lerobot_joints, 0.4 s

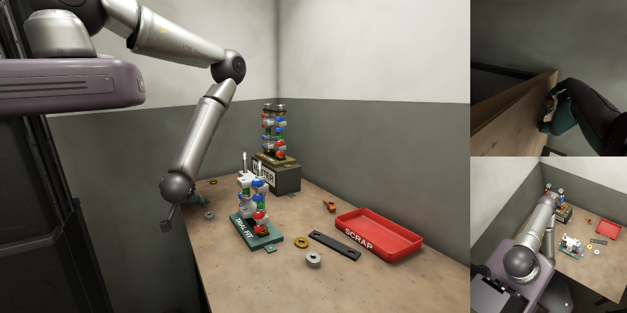R joints -15 109 -8 108 -52 -89 -92, 267 166 11, 69 41 -60, -51 86 0, 38, tips 15 10 124, 15 82 125, 6 45 63, -10 43 56, -22 42 51. Torso joints 901. Base. Camera 165 -512 372, 33 89 -30, 93 -36 -6
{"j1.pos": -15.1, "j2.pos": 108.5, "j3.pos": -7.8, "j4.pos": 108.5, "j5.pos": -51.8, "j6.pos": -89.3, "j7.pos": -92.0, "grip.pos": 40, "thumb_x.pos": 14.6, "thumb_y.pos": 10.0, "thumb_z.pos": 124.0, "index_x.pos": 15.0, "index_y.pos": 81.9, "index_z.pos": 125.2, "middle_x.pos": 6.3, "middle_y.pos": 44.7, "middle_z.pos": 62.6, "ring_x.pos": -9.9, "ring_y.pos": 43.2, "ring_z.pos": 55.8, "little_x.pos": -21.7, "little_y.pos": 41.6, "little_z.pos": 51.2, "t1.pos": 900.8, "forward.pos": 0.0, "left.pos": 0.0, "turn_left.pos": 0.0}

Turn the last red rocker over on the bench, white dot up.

{"j1.pos": -15.1, "j2.pos": 108.4, "j3.pos": -7.8, "j4.pos": 108.5, "j5.pos": -52.0, "j6.pos": -89.3, "j7.pos": -91.9, "grip.pos": 42, "thumb_x.pos": 14.9, "thumb_y.pos": 7.9, "thumb_z.pos": 124.0, "index_x.pos": 15.0, "index_y.pos": 84.1, "index_z.pos": 125.2, "middle_x.pos": 6.3, "middle_y.pos": 44.3, "middle_z.pos": 62.9, "ring_x.pos": -10.3, "ring_y.pos": 42.7, "ring_z.pos": 55.9, "little_x.pos": -21.1, "little_y.pos": 40.8, "little_z.pos": 51.3, "t1.pos": 900.8, "forward.pos": 0.0, "left.pos": 0.0, "turn_left.pos": 0.0}
